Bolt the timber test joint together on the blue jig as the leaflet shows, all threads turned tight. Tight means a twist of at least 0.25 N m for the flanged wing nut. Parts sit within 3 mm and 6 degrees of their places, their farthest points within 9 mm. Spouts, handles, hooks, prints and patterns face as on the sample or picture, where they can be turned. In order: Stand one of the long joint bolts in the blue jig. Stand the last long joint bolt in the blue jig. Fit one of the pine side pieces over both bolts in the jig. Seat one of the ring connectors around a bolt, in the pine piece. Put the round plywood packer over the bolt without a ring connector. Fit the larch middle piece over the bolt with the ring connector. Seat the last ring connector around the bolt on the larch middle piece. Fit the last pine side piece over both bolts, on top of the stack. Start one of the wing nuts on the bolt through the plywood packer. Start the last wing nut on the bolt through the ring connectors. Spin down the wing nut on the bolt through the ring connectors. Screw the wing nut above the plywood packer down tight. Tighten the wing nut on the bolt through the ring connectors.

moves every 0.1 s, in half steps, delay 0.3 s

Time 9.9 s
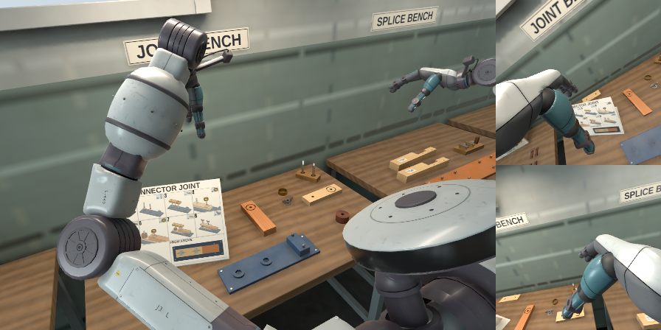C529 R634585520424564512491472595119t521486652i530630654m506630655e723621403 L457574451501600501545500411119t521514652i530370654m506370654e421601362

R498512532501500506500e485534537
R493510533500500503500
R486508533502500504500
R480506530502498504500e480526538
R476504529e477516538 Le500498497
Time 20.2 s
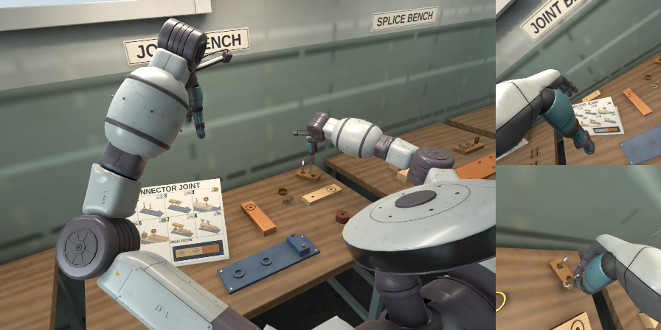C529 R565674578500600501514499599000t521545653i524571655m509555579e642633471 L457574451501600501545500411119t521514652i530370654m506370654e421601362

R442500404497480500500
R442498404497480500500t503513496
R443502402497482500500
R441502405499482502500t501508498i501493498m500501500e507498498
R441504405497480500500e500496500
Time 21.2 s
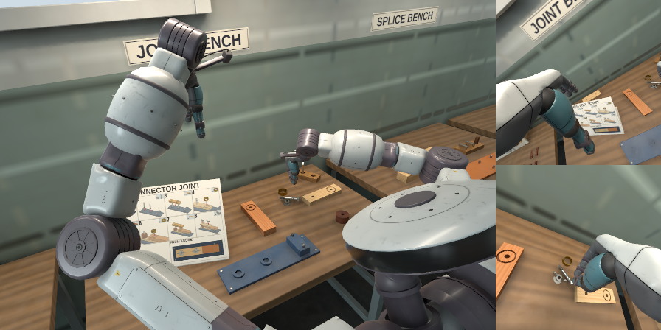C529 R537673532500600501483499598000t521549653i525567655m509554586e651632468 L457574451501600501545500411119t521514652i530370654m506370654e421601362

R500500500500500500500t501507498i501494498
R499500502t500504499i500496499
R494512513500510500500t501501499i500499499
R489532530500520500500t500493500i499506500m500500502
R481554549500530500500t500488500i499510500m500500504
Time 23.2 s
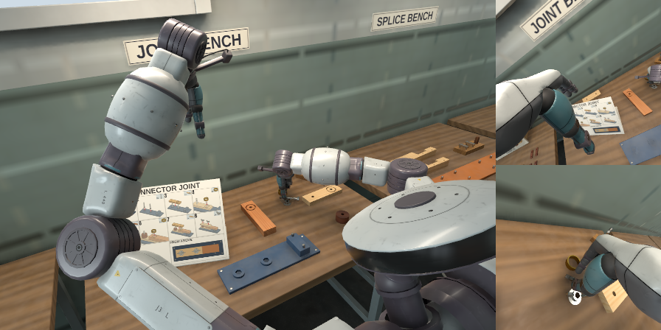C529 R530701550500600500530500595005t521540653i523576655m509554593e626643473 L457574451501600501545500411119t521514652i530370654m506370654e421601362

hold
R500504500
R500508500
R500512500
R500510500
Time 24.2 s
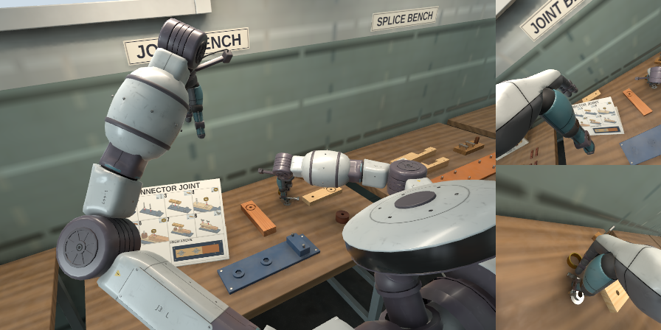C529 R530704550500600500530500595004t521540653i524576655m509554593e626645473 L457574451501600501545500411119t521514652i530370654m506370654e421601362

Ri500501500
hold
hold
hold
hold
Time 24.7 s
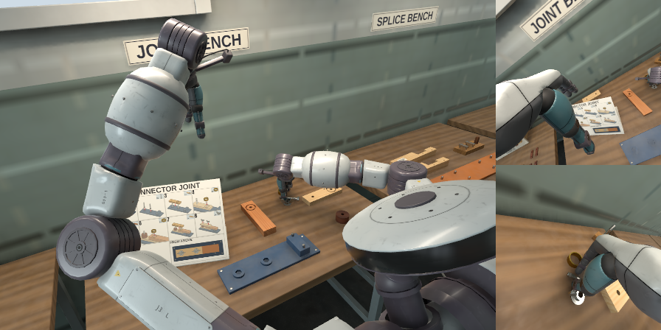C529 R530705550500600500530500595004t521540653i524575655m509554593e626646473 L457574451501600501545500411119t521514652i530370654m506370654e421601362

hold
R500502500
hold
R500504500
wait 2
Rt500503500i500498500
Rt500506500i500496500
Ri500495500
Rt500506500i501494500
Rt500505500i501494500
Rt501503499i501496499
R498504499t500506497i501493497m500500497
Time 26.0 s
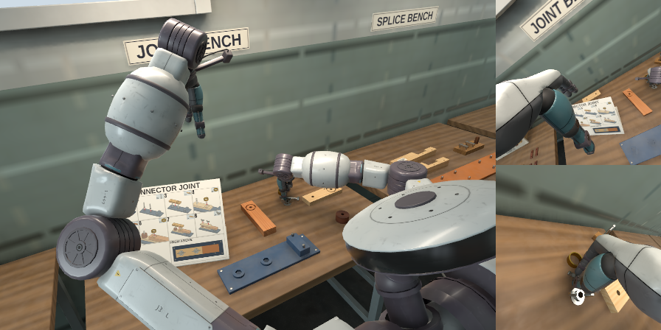C529 R530705550500600501530499595000t521545654i524573655m509554593e627646473 L457574451501600501545500411119t521514652i530370654m506370654e421601362

Rm500499496
Rt500508498i501491498
Rm500500496
hold
Rt501508498m500501497
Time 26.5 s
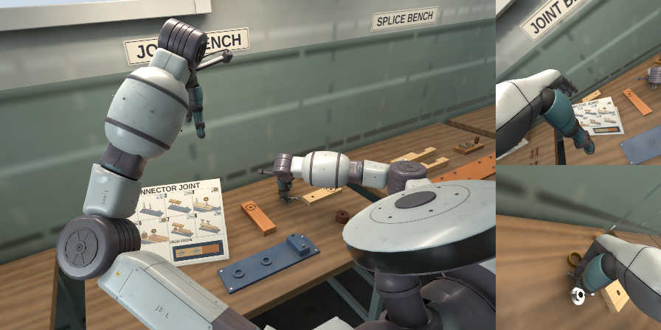C529 R530705550500600500530500595000t521546653i524572655m509554590e626646473 L457574451501600501545500411119t521514652i530370654m506370654e421601362

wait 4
R500498500
R500496500
R497492500
R496490502
R490488502
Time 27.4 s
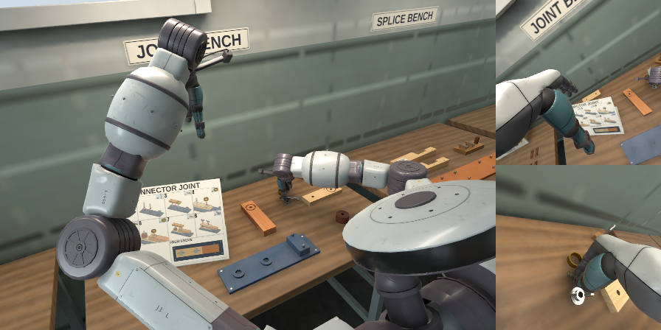C529 R530704550500600500530500595000t521547653i524571656m509555586e626646473 L457574451501600501545500411119t521514652i530370654m506370654e421601362

R486488504m500500499
R479488506t501505499i501495498
R475488508500502500500t501506498i501494498m500500498
R482492506t501507498i501493498m500500497
Rt501508497i501492497
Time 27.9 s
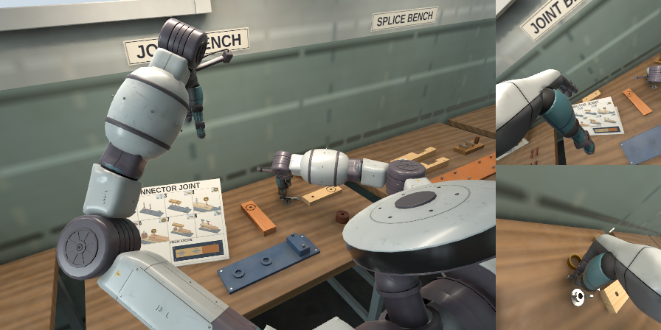C529 R528702550500600500530500595000t521551653i525567655m509555585e625645474 L457574451501600501545500411119t521514652i530370654m506370654e421601362

R500502500t501508497i502491496m500501497
R500500500t501507498i501492497m500501497
R493494502t500501500i500499500m500501497
R483488505500498500500t500500499i500499500m500500501
R477486507m500499503
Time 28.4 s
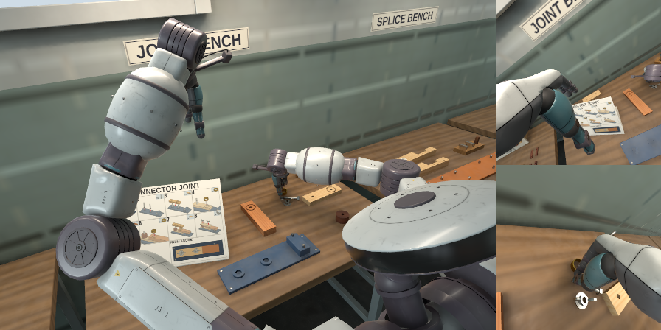C529 R525700551500600500531500595000t521552652i525567654m509555582e621644474 L457574451501600501545500411119t521514652i530370654m506370654e421601362

R475484508m500499504
R479482506t501501500m500499503
R483480505m500500502
R492482504t501502500
R496484502m500500501
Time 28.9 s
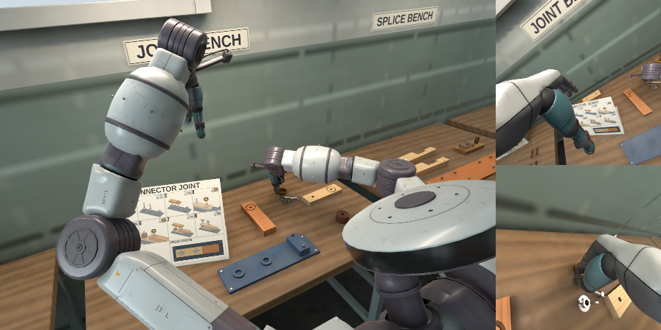C529 R521697553500600500530500595000t521550652i525567655m509555583e616643474 L457574451501600501545500411119t521514652i530370654m506370654e421601362

R500490500
hold
hold
R518506494500498500500t500503500i500497499
R539514488500494500500
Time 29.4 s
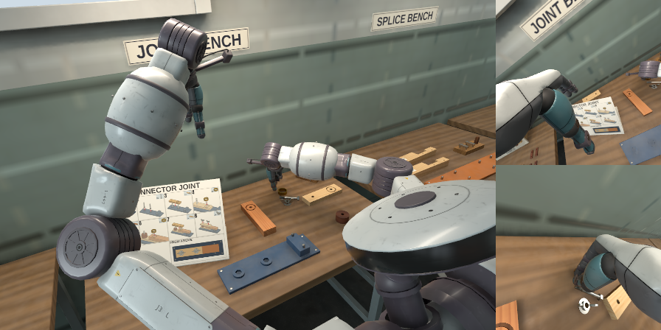C529 R519693553500600500530500595000t521550652i525567655m509555585e614641474 L457574451501600501545500411119t521514652i530370654m506370654e421601362

R558524483500492500500e572508497
R565530481500490500500e583508493
R551534485500492500500e562512494
R528534491e535514495
R505522497
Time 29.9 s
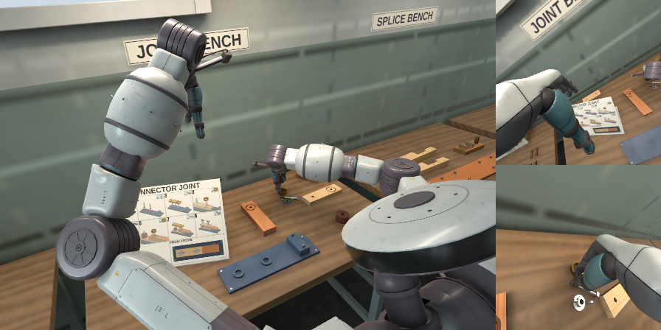C529 R525696551500600500527500596000t521550653i525567655m509554585e622643474 L457574451501600501545500411119t521514652i530370654m506370654e421601362

Rt501502499i501498499
R499500502
hold
hold
hold
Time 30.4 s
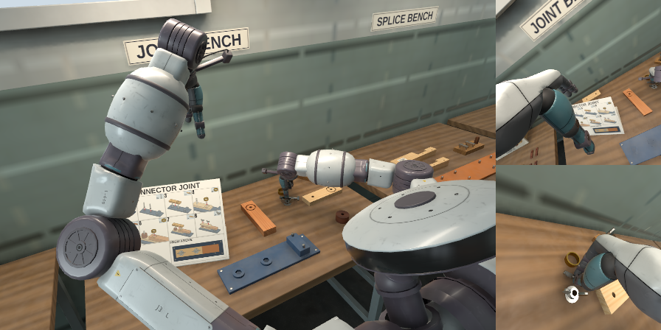C529 R532702549500600501523499597000t521551653i525567655m509554585e631645473 L457574451501600500545500411119t521514652i530370654m506370654e421601362

R500502500
R500508500
R500512500
R500512500
R500500500t500505499i500495499
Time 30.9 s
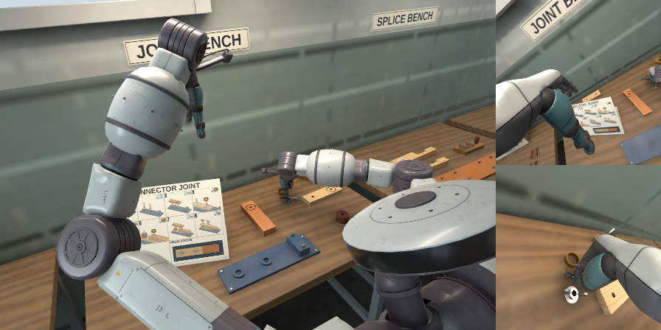C529 R532702549500600500523500597000t521551653i525568654m509554585e631645473 L457574451501600501545500411119t521514652i530370654m506370654e421601362

hold
hold
hold
Ri501495498
hold
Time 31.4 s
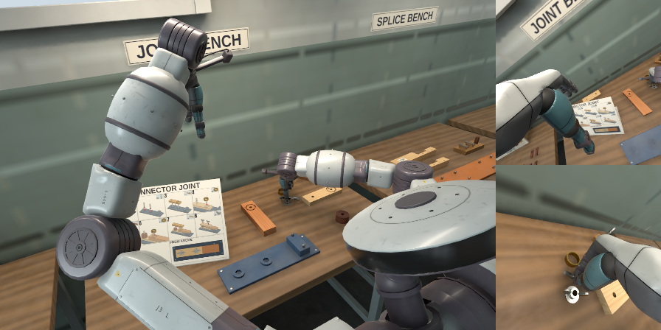C529 R532703549500600501523499597000t521551653i525567655m509554585e631646473 L457574451501600501545500411119t521514652i530370654m506370654e421601362

hold
R497502500
R492504501
R485504503
R478504505
R474504507
R471504507
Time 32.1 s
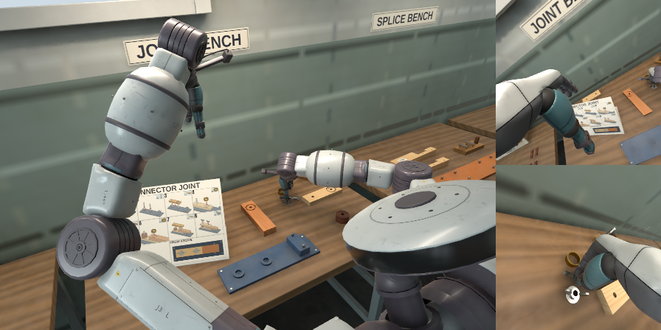C529 R532703549500600500523500597000t521551653i525567655m509554585e630646473 L457574451501600501545500411119t521514652i530370654m506370654e421601362

R469506506
R469506506
R469506506
R471506507
R471506507
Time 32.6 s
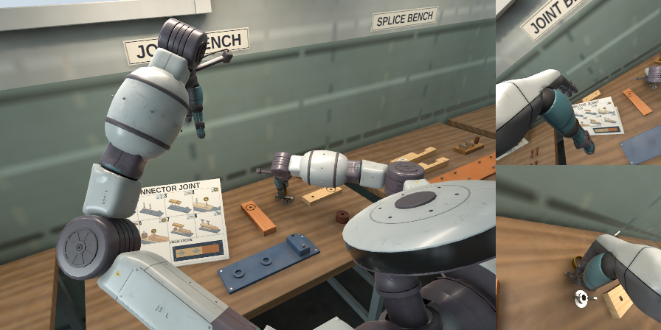C529 R526703551500600500523500597000t520551653i525567654m509554585e624646474 L457574451501600501545500411119t521514652i530370654m506370654e421601362

R475506505
R479506504
R485506503
R490506502
hold
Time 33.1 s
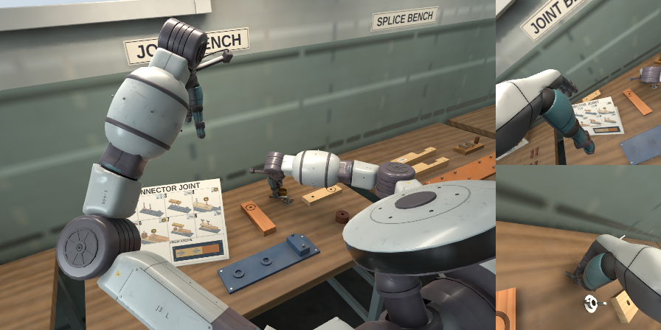C529 R519703552500600500523500597000t520551653i525567654m509554585e616647474 L457573451501600501545500411119t521514652i530370654m506370654e421601362

hold
R497506500
R499500502t502503499i501495499m500500501
R499490502t501500500i500499500m500500504
R497478500499500502500t501497500i500502500m500500506
R498468499t500494500i499505500m500500506
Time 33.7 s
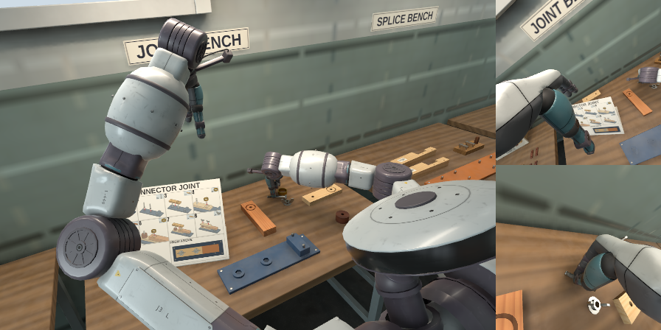C529 R517703553500600501523499597000t520551653i525567654m509554585e614647474 L457573451501600501545500411119t521514652i530370654m506370654e421601362

R500464497
R503474497i499502500
Rm500500501
hold
hold
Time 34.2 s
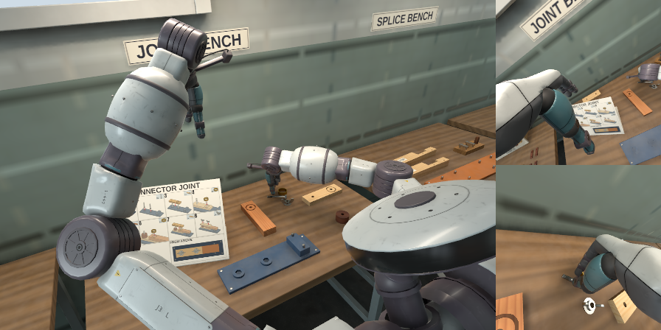C529 R517697552499600500523500597000t521545653i524572655m509554592e615645474 L457574451501600501545500411119t521514652i530370654m506370654e421601362

hold
Rt500497501i499505501
Rt500482503i498521503
Rt500464503i497541502
Rt501455500i498546498
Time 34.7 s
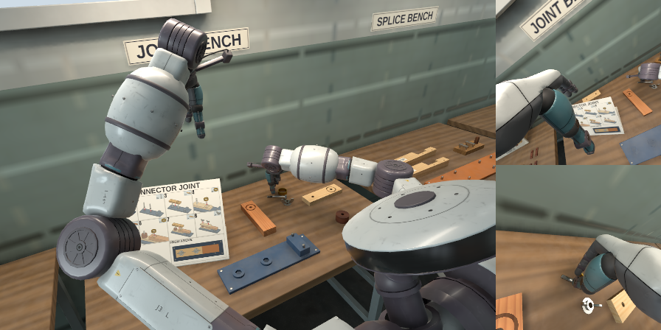C529 R517696552500600500523500597000t521545653i524571655m509554593e615644474 L457574451501600500545500411119t521514652i530370654m506370654e421601362

Rt501459496i500534496
Rt500474495i500520495
Rt500487497
Ri500503499
hold
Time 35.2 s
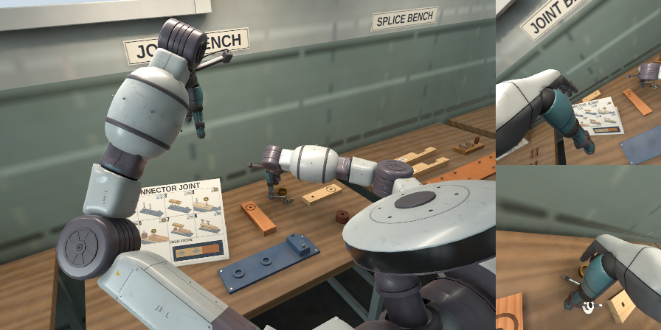C529 R517696552500600500523500597074t522494654i521624654m509554593e615644474 L457574451501600501545500411119t521514652i530370654m506370654e421601362

hold
Rt500507501i500495501
Rt500511501i500491501
Rt500512501i500489501
Rt500510500i500490499
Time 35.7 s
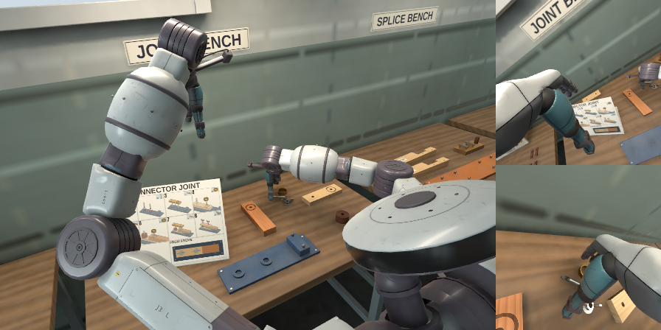C529 R517696552500600500523500597084t521486652i521629653m509554593e615644474 L457574451501600501545500411119t521514652i530370654m506370654e421601362

Rt500510500i500491500
Rt500510500i500490500
Rt500510499i500490496
Rt500510494i500489490
Rt502511486i502490485
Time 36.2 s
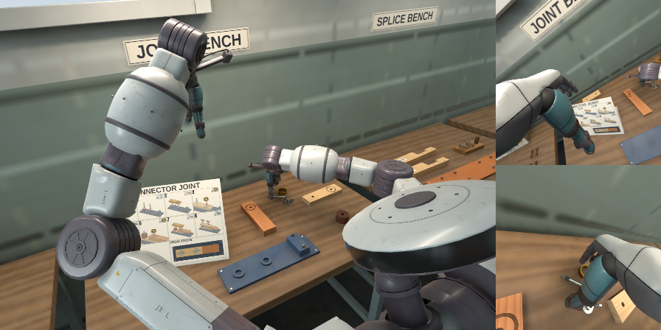C529 R517696552500600500523500597058t522504653i522611655m509554593e615644474 L457574451501600501545500411119t521514652i530370654m506370654e421601362

Rt502511483i503491485
Rt502507486i503491490
Rt501506493i502491496
Rt500508497i501490499
Rt500510499i500495500
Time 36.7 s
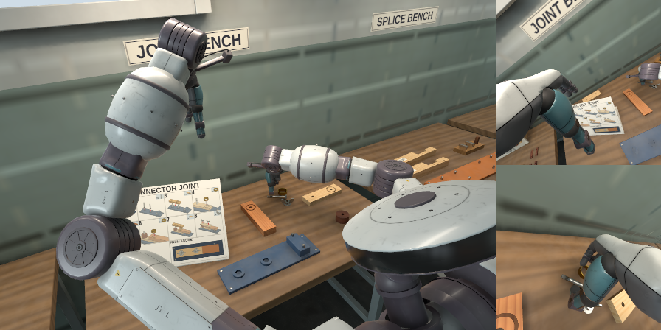C529 R517696552500600500523500597031t524522638i524593637m509554593e615644474 L457574451501600501545500411119t521514652i530370654m506370654e421601362

Ri500496500
Rt500502500
Rt500495499i500496499m500500499
Rt500496500i500499500m499500500
Rt500502500i500501500
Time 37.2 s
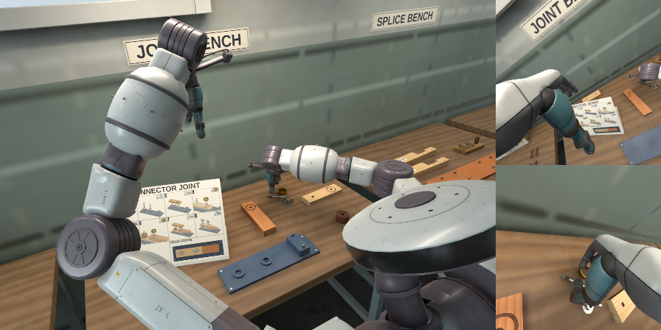C529 R517696552500600500523500597014t524533633i526582635m509554593e615644474 L457574451501600501545500411119t521514652i530370654m506370654e421601362

Rm500500501
Rt500504500i500501500
Rt500501499i500498499m500500499
Rt500501500i500499500m500501500
Ri500499500m500500499
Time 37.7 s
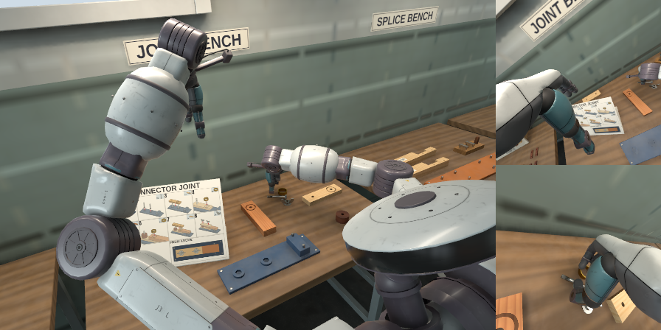C529 R517696552500600500523500597014t524533633i526582635m508554593e615644474 L457574451501600501545500411119t521514652i530370654m506370654e421601362

Ri500501500m500500501
Ri500501500
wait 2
R500504500
R500508500
R500512500
R500510500
R502510501
R502508501
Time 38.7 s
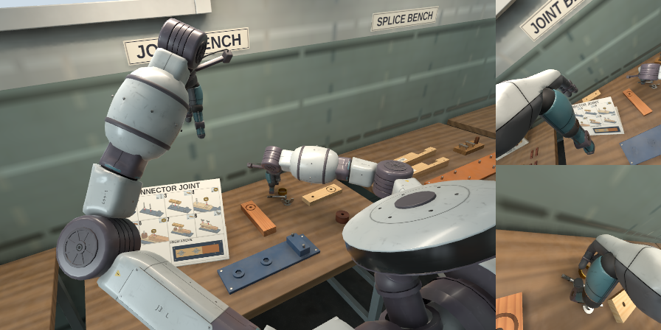C529 R517697552500600500523500597013t524534633i526582635m508554593e615645474 L457574451501600501545500411119t521514652i530370654m506370654e421601362

R500508500
R500508500
R500510500
R500508500
hold
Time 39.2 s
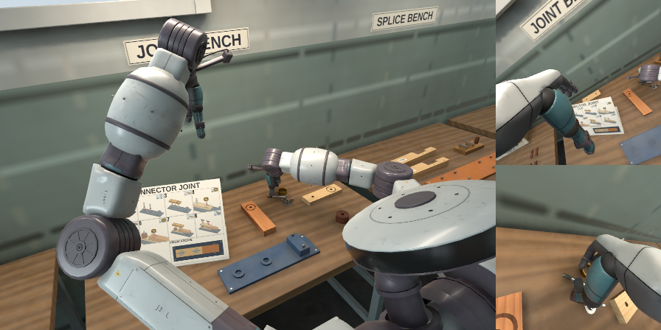C529 R517700553500600500523500597013t524534633i526582635m508554593e615646474 L457574451501600501545500411119t521514652i530370654m506370654e421601362

R500502500
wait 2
R503514500501498498500t500501500e506496499
R506530499500494497500t500503499i500497499m500500498
R504538498t500501500i500499500m500500499
R503534500t500503499i500498499m500500498
